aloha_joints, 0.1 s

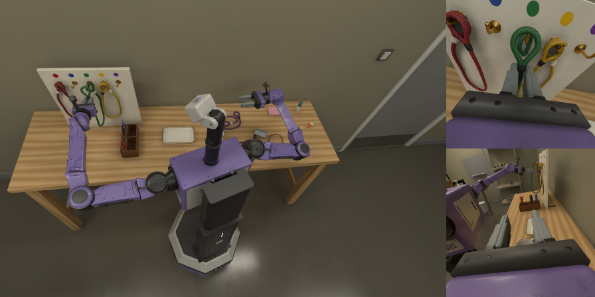R joints 127 116 71 117 137 93 -96, 354 -333 306, 20 98 -6, 98 -20 0, 42. L joints 114 87 81 103 87 33 -7, 624 413 318, 93 -28 -25, -28 -96 4, 16. Torso joints 658. Base. Camera -456 306 1283, 47 -33 -82, -44 -89 11
[1.986, 1.521, 1.412, 1.797, 1.525, 0.572, -0.124, 0.17, 2.215, 2.016, 1.247, 2.035, 2.388, 1.631, -1.681, 0.45, 0.658, 0.000, 0.000, 0.000]

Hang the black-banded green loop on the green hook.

[1.984, 1.505, 1.411, 1.784, 1.532, 0.538, -0.156, 0.00, 2.215, 2.017, 1.248, 2.035, 2.388, 1.632, -1.680, 0.45, 0.658, 0.000, 0.000, 0.000]
